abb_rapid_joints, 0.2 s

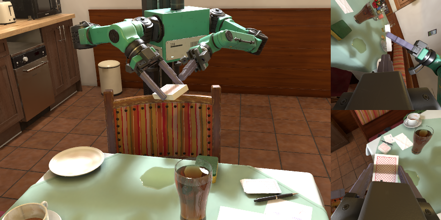R joints 70 93 -59 113 97 -49 16, 542 -360 240, 71 30 -64, 19 -95 -24, 61. L joints 72 11 -72 92 -135 33 -82, 459 -260 241, 46 -85 -26, -17 -37 91, 0. Torso joints 668. Camera 1276 -830 557, -78 48 -40, 53 85 -3
T_ROB_R: MoveAbsJ [69.8,92.9,-59.0,113.3,97.1,-49.1,15.9], vmax, fine, tool0;
T_ROB_R: g_MoveTo 60.8;
T_ROB_L: MoveAbsJ [72.5,10.6,-72.2,92.3,-134.6,32.9,-81.7], vmax, fine, tool0;
T_ROB_L: g_MoveTo 0.0;
Set_torso [668.5];

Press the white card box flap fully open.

T_ROB_R: MoveAbsJ [70.5,92.7,-58.3,113.0,100.3,-49.2,12.7], vmax, fine, tool0;
T_ROB_R: g_MoveTo 57.1;
T_ROB_L: MoveAbsJ [70.1,3.8,-71.9,83.2,-140.5,26.0,-80.7], vmax, fine, tool0;
